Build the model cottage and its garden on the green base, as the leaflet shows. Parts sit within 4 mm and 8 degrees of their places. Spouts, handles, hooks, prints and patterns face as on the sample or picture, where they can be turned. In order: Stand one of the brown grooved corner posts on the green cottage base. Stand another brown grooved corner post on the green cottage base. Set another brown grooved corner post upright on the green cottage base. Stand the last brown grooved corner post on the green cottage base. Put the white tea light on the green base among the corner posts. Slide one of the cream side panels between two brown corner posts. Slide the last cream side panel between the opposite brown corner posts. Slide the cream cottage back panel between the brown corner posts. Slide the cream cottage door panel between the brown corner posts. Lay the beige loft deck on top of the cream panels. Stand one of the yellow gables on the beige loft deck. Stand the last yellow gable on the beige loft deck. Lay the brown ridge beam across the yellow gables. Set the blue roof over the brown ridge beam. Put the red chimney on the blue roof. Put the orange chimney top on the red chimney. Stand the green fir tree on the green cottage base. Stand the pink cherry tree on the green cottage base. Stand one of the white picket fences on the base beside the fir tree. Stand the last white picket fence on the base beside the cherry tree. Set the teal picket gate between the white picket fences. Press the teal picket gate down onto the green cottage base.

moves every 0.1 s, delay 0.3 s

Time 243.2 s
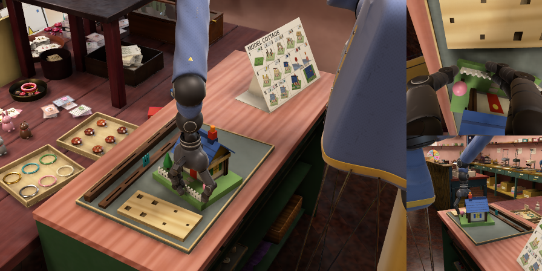C534 R490759558502600501418501557073t500451677i515538677m485556679e495596635

R501487499m500495500
hold
hold
hold
R501499499
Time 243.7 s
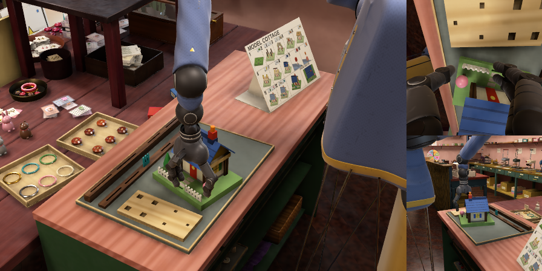C534 R490752558502600501418501557082t500447676i515551678m485553678e496591636

R500498499t500505500i500495500m500495500
R493494502500503500500t500512500i500488500m500488500
R485491505500506500500t500512500i500488500m500488500
R474493510501511499500t500512500i500488500m500488500
R465497515501517499500t500512500i500488500m500488500
R457498521502524499500t500512500i500488500m500488500
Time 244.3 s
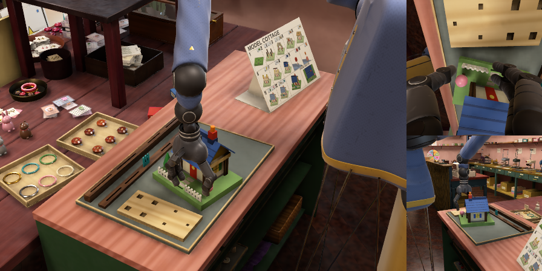C534 R488751558502600501419501559068t500454677i515544678m485545678e497590638

R454498527502530498500t500503500i500498500m500498500
R458499532502532498500t500511497i500491498m500491498e502514523
R463499536501532498500t500502500i500498500m500498500e503515525
R469498541501531498500t500511497i500491498m500491498e506514532
R474498545501530498500t500498501i500500501m500499501e508514535
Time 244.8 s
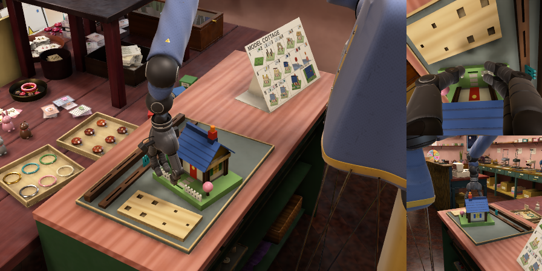C534 R466749570507600501451502587040t500468677i515530678m485532678e498596648

R480499544501527498500t500505499i500495499m500496499e509513534
R484499540501522499500t500496502i500503501m500502501e509511530
R489501532501516499500e507509522
R493503525500511499500t500496501i500503501
R496504515500507500500
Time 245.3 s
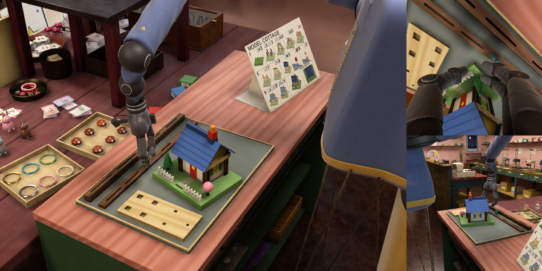C534 R451749593511599497505502600026t500476675i515524677m485525677e502602666

R498504508
hold
R500500500501500500500
hold
hold
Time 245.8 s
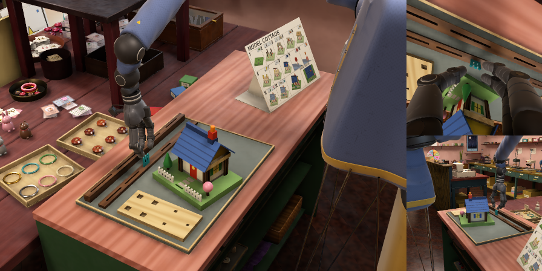C534 R447751604512599495520502598032t500472676i515527678m485527678e504604672

R500504499
R500509499
R500510499
R500508498
R501506498
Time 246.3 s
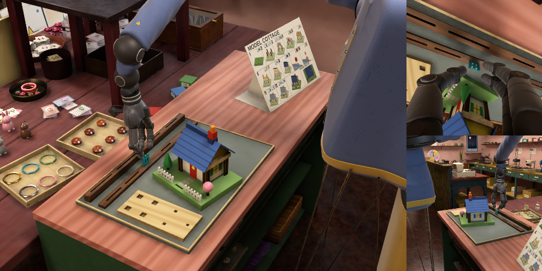C534 R447753604512599496520502598032t500472676i515527678m485527678e503606671

R501504499
hold
hold
hold
hold
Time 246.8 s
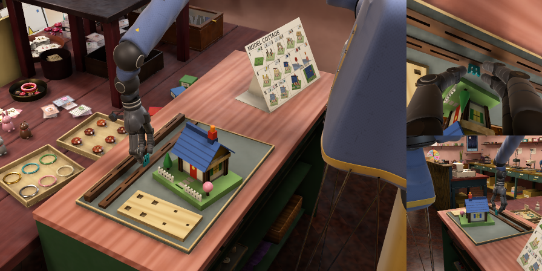C534 R447757604512599496520502598032t500472676i515527678m485527678e503609671

R501499498t500504500i500496500m500496500
R501500498t500510500i500495500m500490500
R501500497t500504500i500495500m500495500
Rt500499500i500495500m500501500
Ri500495500
R501499498t500505499i500498500m500495499
R501499497t500513496i500495497m500490497
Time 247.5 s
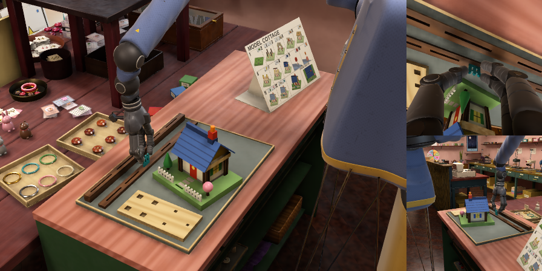C534 R447757604512599496520502598025t500476677i515522678m485525679e503609670

Rt500518494i500491496m500485496
Rt500518493i500490496m500483494
Rt500516494m500481494
Rm500480493
Rt500514495m500479493
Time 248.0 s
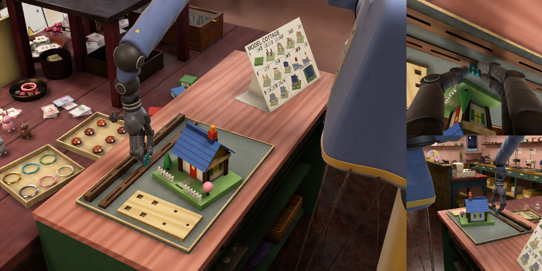C534 R447757603512599496520502598018t500479676i515513675m485526679e503609670

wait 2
Ri500511503
hold
Ri500510503
Ri500510502
Ri500510501
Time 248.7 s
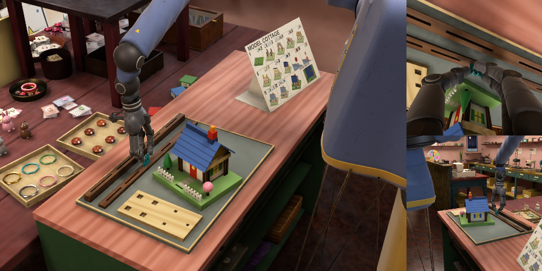C534 R447757603512599496520502598017t500480676i515513675m485526679e503609670

Ri500509501
Ri500507500
hold
hold
hold
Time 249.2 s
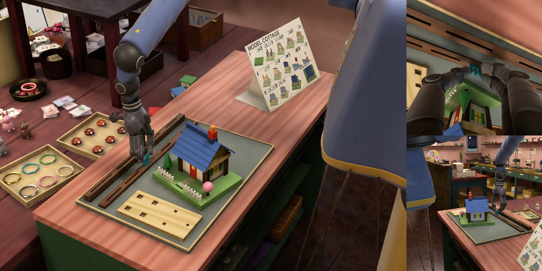C534 R447757603512599496520502598024t500480676i515527678m485526679e503609670

R500493498
R501487497
R506480492500494500500
R513477486500487500500
R518477479501481500500
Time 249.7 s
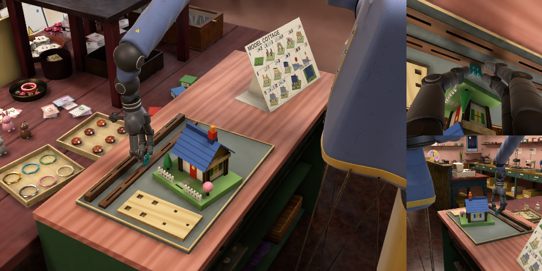C534 R447756603512599496520502598026t500480676i515531677m485526679e503607670

R520478476501477499500
R521478475501473499500
R521479475501471499500e497471471
R521480475501470499500
R522480475501470499500
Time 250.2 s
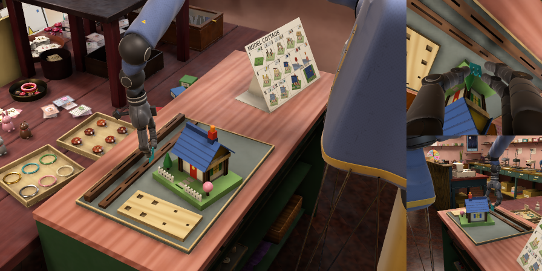C534 R455744594513599501488501599026t500480676i515531677m485526679e502594662

R522482475501470499500
R523485474501471499500
R525494471501471499500
R526505470501471500500
R522519476501477499500
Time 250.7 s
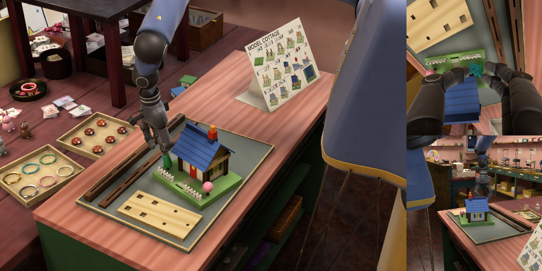C534 R467734581510599509436499577026t500480676i515531677m485526679e502578645

R515530483500485499500
R507531491500492500500
R503525496e492520491
R502517499e495514496
R502511499e497510499
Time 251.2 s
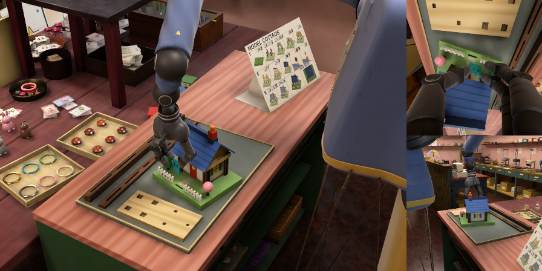C534 R478743569506599514410499544026t500480676i515531677m485526679e498582631

Re498506501
R501500499
R501499499
hold
hold
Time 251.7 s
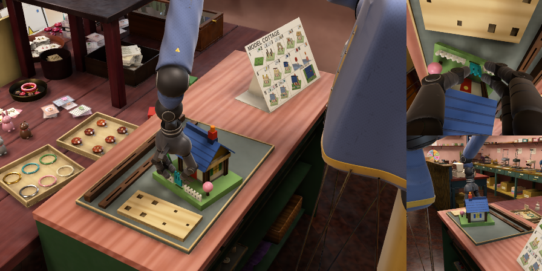C534 R478750569505599514410499543026t500480676i515531677m485526679e497586629

R501501499499499498500
R501504499499498496500
R500504499499498496500
R500502498
R501501499500499499500
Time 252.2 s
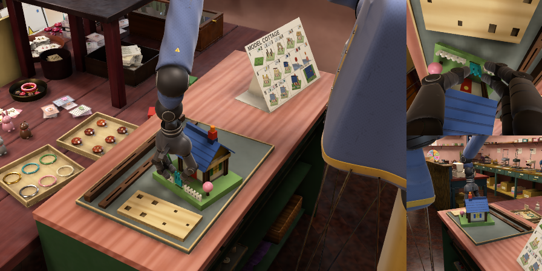C534 R478751569507599514409501542026t500480676i515531677m485526679e496588630

R502501499
R501501499
R500500500
R500500500501500501500
R501501499504500504500e498505492
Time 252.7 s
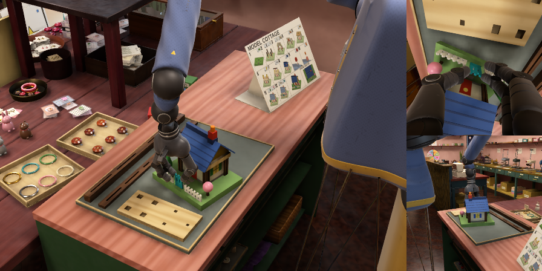C534 R479753569510599513409504540026t500480676i515531677m485526679e496589630

R502502497505500505500e497508491
R502503497e497511499
R500499499500500500500e500500500
hold
hold
